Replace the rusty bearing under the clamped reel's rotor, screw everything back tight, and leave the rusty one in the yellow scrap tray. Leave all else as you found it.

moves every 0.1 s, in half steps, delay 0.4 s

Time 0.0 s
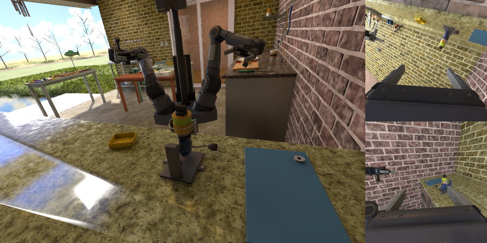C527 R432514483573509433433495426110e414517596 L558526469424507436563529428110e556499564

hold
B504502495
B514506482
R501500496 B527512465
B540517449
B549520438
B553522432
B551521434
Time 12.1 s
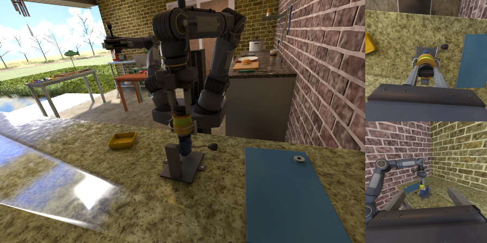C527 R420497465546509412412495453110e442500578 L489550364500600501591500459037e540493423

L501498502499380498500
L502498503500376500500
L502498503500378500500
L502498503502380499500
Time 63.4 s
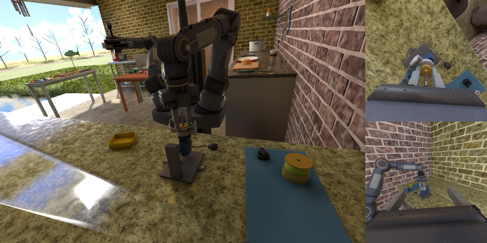C527 R420497465546509412412495453110e442500578 L489563364500600500589500546028e536492425

L502496503500376500500
L502496503500376500500
L502496503500378500500
L502496503500380500500
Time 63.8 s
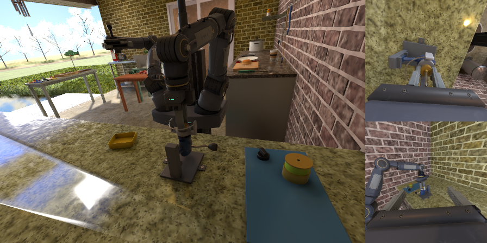C527 R420497465546509412412495453110e442500578 L489563364500600500520500598028e533490427

L502496503500376500500
L502496503500376500500
L502496503500378500500e471494515
L502496503500376500500
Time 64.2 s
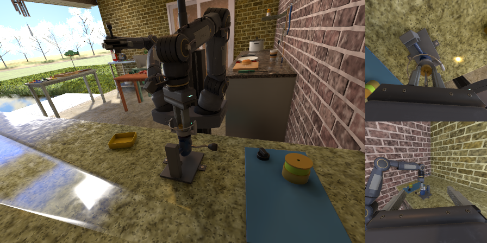C527 R420497465546509412412495453110e442500578 L489563364500600500436500577028e529489430

L502496503500380500500
L502496503500378500500
L502494503500378500500
L502494503500378500500
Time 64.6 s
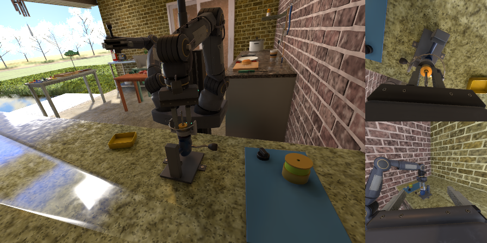C527 R420497465546509412412495453110e442500578 L489563364500600500400500497028e524488432

L502494503500378500500
L501494502500376500500
L501494502500378500500
L501494502500378500500
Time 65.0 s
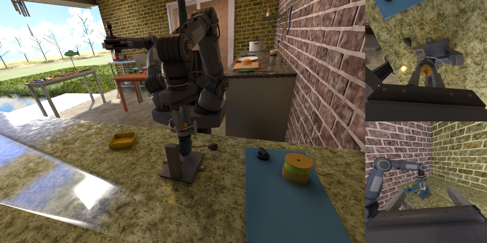C527 R420497465546509412412495453110e442500578 L489563364500600500439500420028e518487435

L501494502500384500500
L501494502500398500500
L501494502500426500500
L501494502500466500500
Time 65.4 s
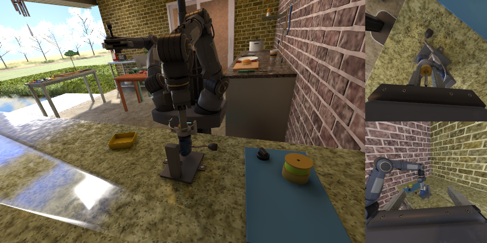C527 R420497465546509412412495453110e442500578 L489563364500600500525500403028e512488437

hold
hold
L501498502500500500500
hold
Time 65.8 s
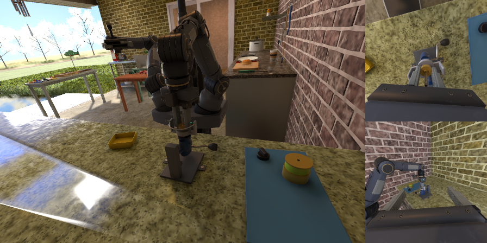C527 R420497465546509412412495453110e442500578 L489563364500600500578500437028e507489439

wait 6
L501498502500500500510
hold
hold
hold
hold
L504498502500524500500
L503496501500558500500
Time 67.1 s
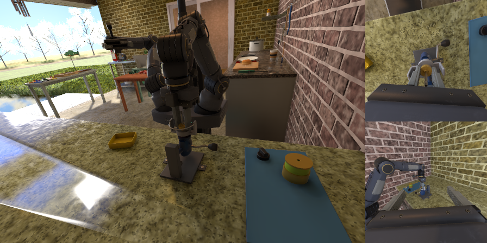C527 R420497465546509412412495453110e442500578 L489563364500600500579500438029e506489439

L501496502500588500500
L501496502500610500500
L504498502500618500500
L503498501500620500500
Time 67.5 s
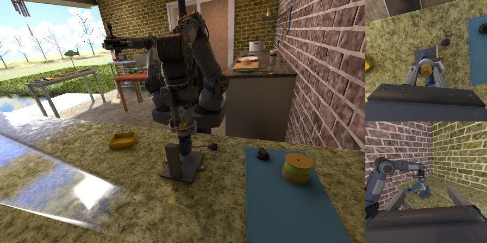C527 R420497465546509412412495453110e442500578 L489563364500600500574500433038e507489439

L501500502500624500500
L501500502501620502500
L504500502501622502500
L503498501500620500500
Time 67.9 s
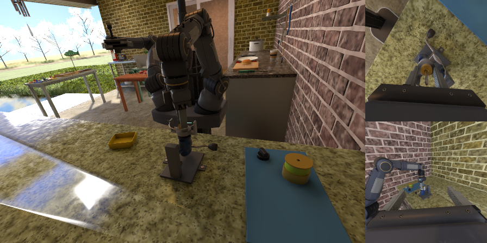C527 R420497465546509412412495453110e442500578 L489562364501600500510500400038e513488437

L501498502498622501500
L501500502500624500500
L503500501500620500500
L501498502500622500500
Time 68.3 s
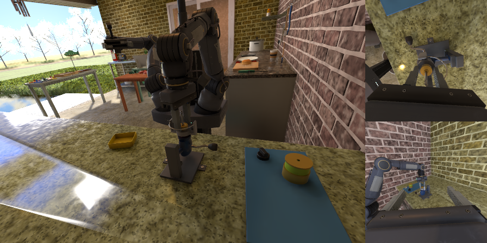C527 R420497465546509412412495453110e442500578 L489562364500600500428500431038e520487434

L501498502500622500500
L502500503500624500500
L502500503500624500500
L501498502500622500500
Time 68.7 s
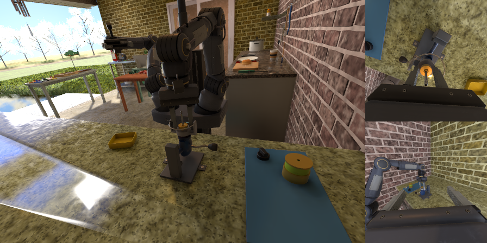C527 R420497465546509412412495453110e442500578 L489562364500600500401500513038e525488432

L501498502500622500500
L503500501498620501500
L503500501498624501500
L501498502500624500500
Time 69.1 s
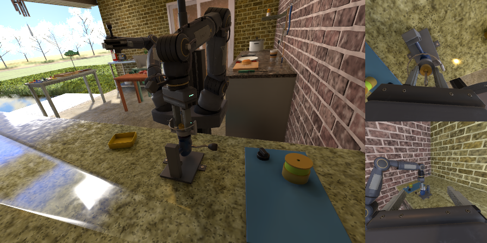C527 R420497465546509412412495453110e442500578 L489563364500600500448500586038e530489429

L499498503500624500500e510506490
L501500502500622500500
L503500501500620500500
L501500502500620500500
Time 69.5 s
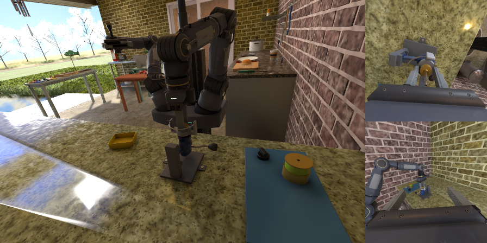C527 R420497465546509412412495453110e442500578 L489563364500600500534500594038e534490427

L501498502498616501500
L502498503498600501462
L502498503500570500500
L501500502500532500500
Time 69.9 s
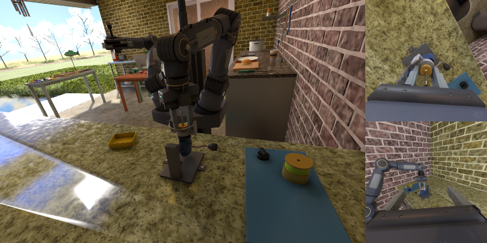C527 R420497465546509412412495453110e442500578 L489563364500600500595500532038e537492424

hold
hold
L501500502500476500500
L501500502500442500500
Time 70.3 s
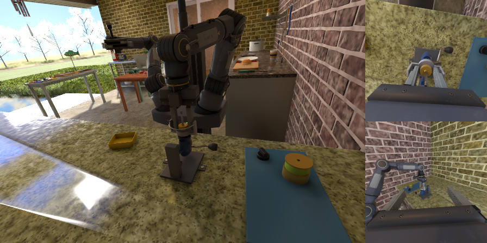C527 R420497465546509412412495453110e442500578 L489563364500600500592500462030e540493422

L501498502500410500500
L501498502500390500500
L501498502500382500500
L503498501500378500500
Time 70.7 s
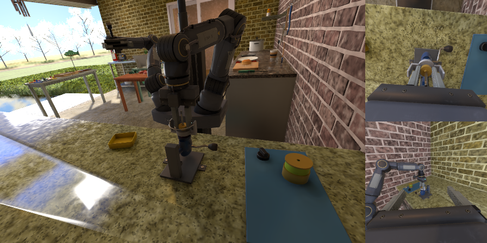C527 R420497465546509412412495453110e442500578 L489563364500600500594500465029e540493423

L503498501500378500500
L503498501500378500500
L503498501500378500500
L503498501500376500500
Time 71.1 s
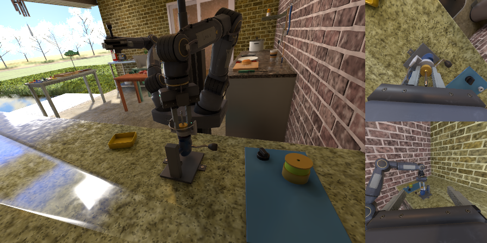C527 R420497465546509412412495453110e442500578 L489563364500600500593500538029e537492425

L504498502500376500500
L504498502500378500500
L504498502500376500500
L502498503500376500500
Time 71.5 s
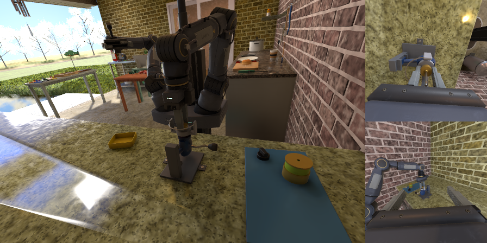C527 R420497465546509412412495453110e442500578 L488563364500600500528500596029e533490427

L502496503500376500500
L502496503500380500500e474494515
L502496503500378500500
L502496503500380500500
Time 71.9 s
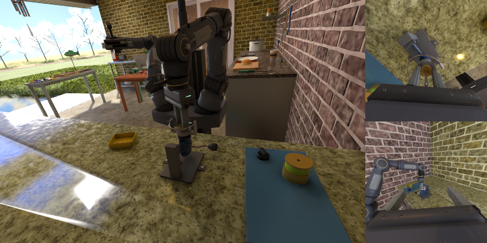C527 R420497465546509412412496453110e442500578 L488563364500600500443500582029e529489429

L501496504500378500500
L501496504500378500500
L501496504500380500500
L501496504500378500500
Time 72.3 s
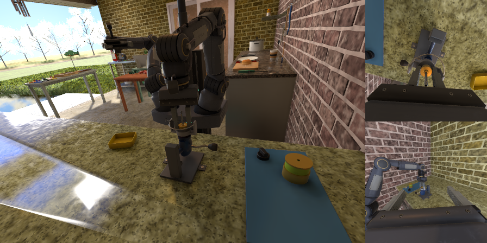C527 R420497465546509412412495453110e442500578 L489562364500600500400500506029e524488432

L501496504500378500500
L499496503500378500500
L499496503500378500500
L499496503500378500500
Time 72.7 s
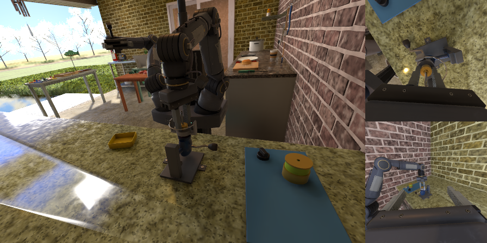C527 R420497465546509412412495453110e442500578 L489562364500600500433500426029e519487434

L499494503500386500500e463506513
L499494503500398500500
L501494502500430500500
L501494502500470500500
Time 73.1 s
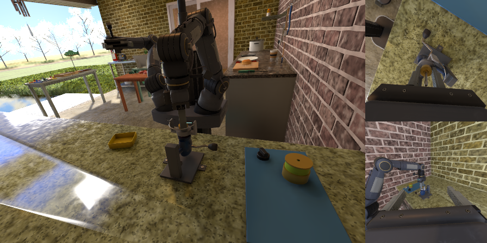C527 R420497465546509412412495453110e442500578 L489562364500600500516500401029e513488437

hold
hold
L501498502500500500500
hold
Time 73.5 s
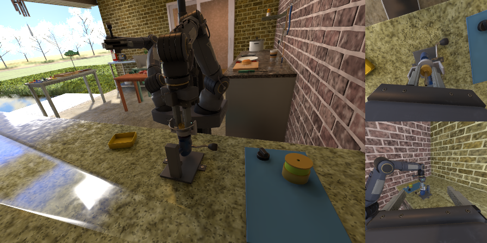C527 R420497465546509412412495453110e442500578 L489562364500600500577500436029e507489439

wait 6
L501498502500500500510
L501498502500500500509
hold
hold
hold
L503498501500526500500
